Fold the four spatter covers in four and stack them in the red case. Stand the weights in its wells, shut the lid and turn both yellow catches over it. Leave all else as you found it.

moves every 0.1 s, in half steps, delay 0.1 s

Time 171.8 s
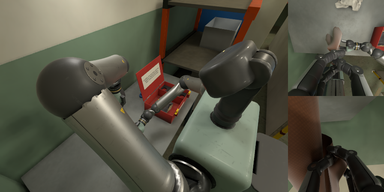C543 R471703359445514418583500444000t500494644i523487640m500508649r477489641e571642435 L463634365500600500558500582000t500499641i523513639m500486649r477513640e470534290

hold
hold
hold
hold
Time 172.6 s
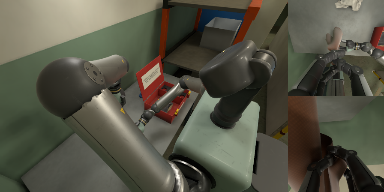C543 R471703359445514418583500444000t500494644i523487640m500508649r477489641e571642435 L463634365500600500558500582000t500499641i523513639m500486649r477513640e470534290

hold
hold
hold
hold
hold
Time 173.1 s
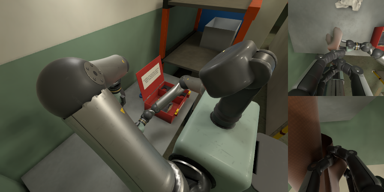C543 R471703359445514418583500444000t500494644i523487640m500508649r477489641e571642435 L463634365500600500558500582000t500499641i523513639m500486649r477513640e470534290

hold
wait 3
R504496505503500497500 L500498496500496500500
R508490514507500495500 L497498493500490500500
R511486521508502494500 L495496489500486500500
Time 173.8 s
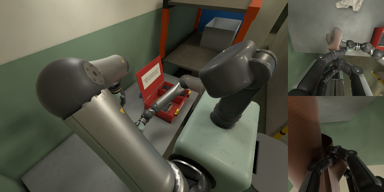C543 R472702361445517418583500444000t500495644i523487640m500508649r477489641e572640437 L463634364500600500555500583000t500499641i523513639m500486649r477513640e470534290

R514482527510502493500 L494496485500482500500
R518480532512502493500 L492496486500478500500
R517480534512502493500 L492496486500476500500
R517480534511502491500m500476489 L492496486501476502500
